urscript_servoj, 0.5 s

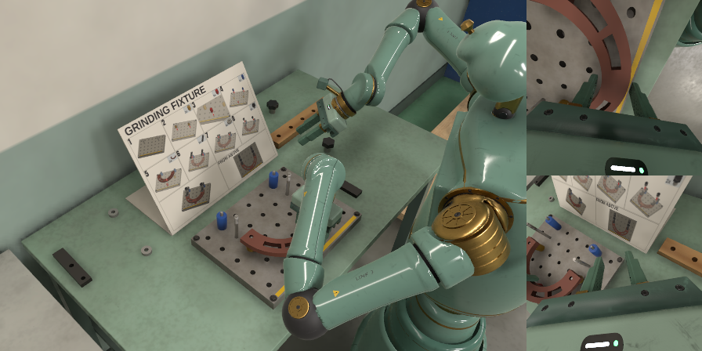R joints 116 42 -117 130 57 -61 -82, 499 -94 154, 64 35 -69, 48 -88 0, 37. L joints 59 37 -59 129 124 -145 -149, 371 148 69, 3 0 -100, -96 27 -2, 55. Torso joints 306. Base. Camera 192 858 960, 29 -66 -70, -90 -43 3
servoj([2.0205, 0.7396, -2.0480, 2.2756, 0.9891, -1.0670, -1.4244]) # right
rq_move(169) # right
servoj([1.0370, 0.6448, -1.0334, 2.2472, 2.1718, -2.5338, -2.6034]) # left
rq_move(127) # left
set_torso([0.306])
set_base([0.000, 0.000, 0.0000])

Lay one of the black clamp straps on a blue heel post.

servoj([2.0211, 0.7405, -2.0479, 2.2762, 0.9894, -1.0668, -1.4246]) # right
servoj([1.2987, 0.6711, -1.0961, 2.2704, 2.3907, -2.4961, -2.5169]) # left
set_base([0.000, 0.000, -0.0005])
